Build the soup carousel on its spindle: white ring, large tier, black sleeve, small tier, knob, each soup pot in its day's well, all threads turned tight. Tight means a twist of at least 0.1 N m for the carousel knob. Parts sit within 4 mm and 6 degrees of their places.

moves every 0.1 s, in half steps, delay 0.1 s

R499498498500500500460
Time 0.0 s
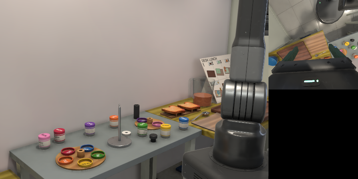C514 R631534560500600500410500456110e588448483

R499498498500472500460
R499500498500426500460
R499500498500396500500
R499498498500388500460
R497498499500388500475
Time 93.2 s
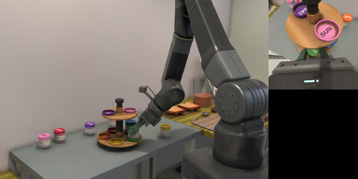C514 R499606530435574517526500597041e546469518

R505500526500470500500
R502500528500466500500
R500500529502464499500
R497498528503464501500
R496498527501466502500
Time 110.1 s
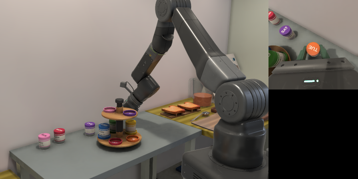C514 R477613580430571510514500599043e536488534

hold
R501498497500500500496
R502492499500500500506
R502478499501500502506
R512468497
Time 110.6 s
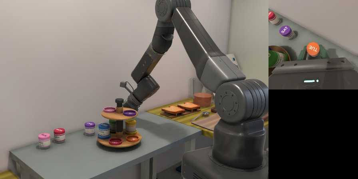C514 R477613580430571510514500599041e536488533

R528466491500500500506
R551466483
R575464472
R588466459500502500500
R591470445
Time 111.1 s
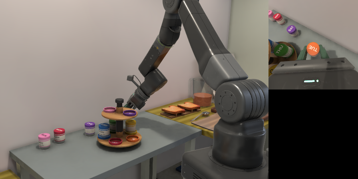C514 R489603576430571510514500599040e546476528

R583474430500502500500
R576478419500504500500
R564484408500504500500
R550490402500504500500
R537494396500506500500
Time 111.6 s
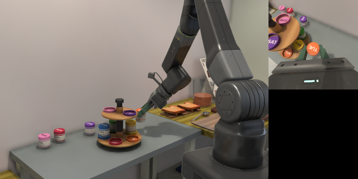C514 R508598558430571513517499598040e557467521

R524496391498506501500
R509500391498506501500
R495504398500504500500
R488508420500502500500
R485510448498502501500
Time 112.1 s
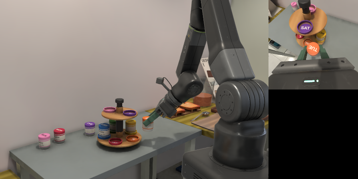C514 R513598530431571517523499597040e559462514

R487508473
R492504488500500500500
hold
hold
hold
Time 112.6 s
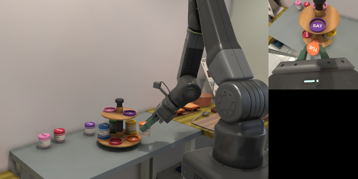C514 R510599523431571517524500597040e555464515

R482502509500502500500
R464508519
R453510524500504500500
R453510524
R465512516
R481514510
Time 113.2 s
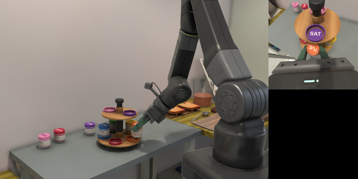C514 R501602527432571518526500597040e549466516

R493518504
R498520501
R504514502
R505504504
R506498506500494500500
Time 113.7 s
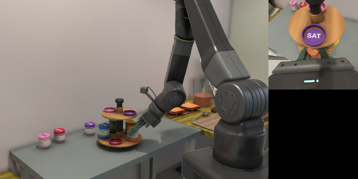C514 R499606529432571519526500597040e546471521

R506498508500488500500
R507498514500484500500
R506498520500478500500
R504498524500472500500
R503498527500468500500
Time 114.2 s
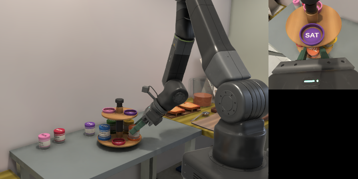C514 R500606533430571510514500599040e548470522

R500498529502466499500
R497500528502466499500
R497500524500470500500
R496500519500476500500
R494498513503480501500
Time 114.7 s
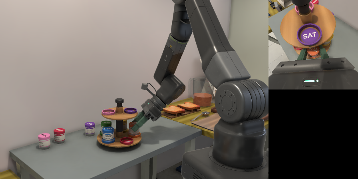C514 R500606540430571488484501599040e547473524

R494498509503486501500
R499500503500492500500
R501500497
hold
hold
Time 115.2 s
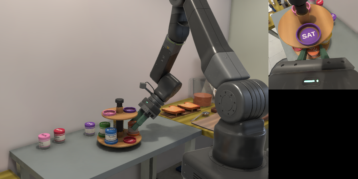C514 R499606542432571481473500596040e546475526

hold
R502498499500500500515
hold
hold
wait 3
R503498498
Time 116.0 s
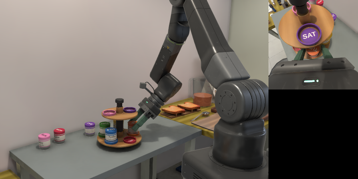C514 R499606542432571481473500596055e546474526

R513486501
R525472505500496500500
R536456507500492500500
R539444508500488500500
R535430506502486499500
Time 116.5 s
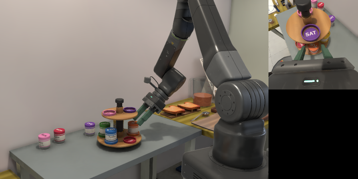C514 R504599543433571478469500595055e550471523

R526418502502484499500
R507412496502484499500
R486414493499486498500
R459422489499488498500
R436434487502488499500
